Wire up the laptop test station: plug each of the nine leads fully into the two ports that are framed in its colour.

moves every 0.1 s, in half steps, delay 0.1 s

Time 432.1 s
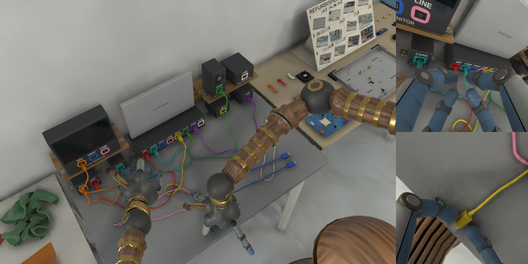C553 R504794370500600500573500568025t500477663i646500657m500522663r357500660e584700433 L436758408488543589514412545025t500523679i522500679m500478679r478500679e456690248

R503506499e502514495
Re499504497
R502500501500500500500
Rt500502500m500498500r497500497
Rt500504500m500495500
Rt500504500
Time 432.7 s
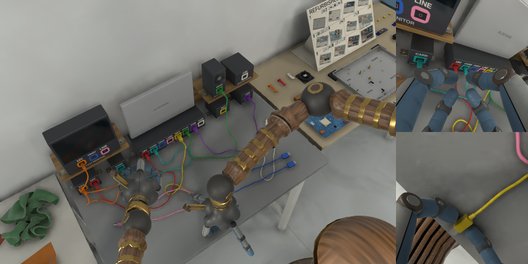C553 R504796370500600500573500568023t500479662i646500657m500522662r357500660e585702432 L436758408488543589514412545025t500523679i522500679m500478679r478500679e456691248

R503500499t500504500m500496500r497500497
Rt500504501m500496501
Rt500504501m500496501
Rt500499500m500500501
Rt500501498i498500502m500497497r497500497
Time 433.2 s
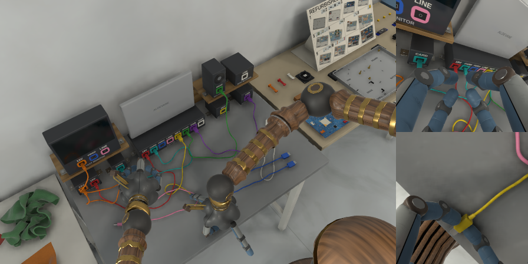C553 R504796370500600500573500568012t500485663i646500657m500516663r358500661e585702432 L436758408488543589514412545025t500523679i522500679m500478679r478500679e456690248

Rt500503497i493500506m500494495r501500500
Rt500505496m500492494r505500504
Rt500505497i492500506r506500505
Ri492500506r505500504
Ri492500506r504500503
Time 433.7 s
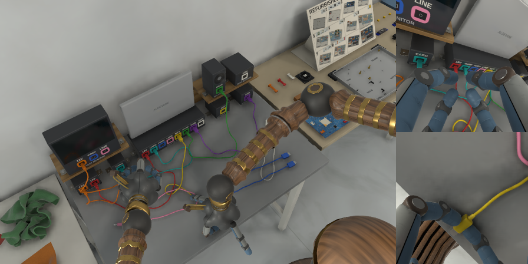C553 R504796370500600500573500568010t500485661i642500661m500515661r365500667e585702432 L436758408488543589514412545025t500523679i522500679m500478679r478500679e456691248

Ri492500506
Rr503500502
hold
Ri492500506
R503494499
R504486500r501500501
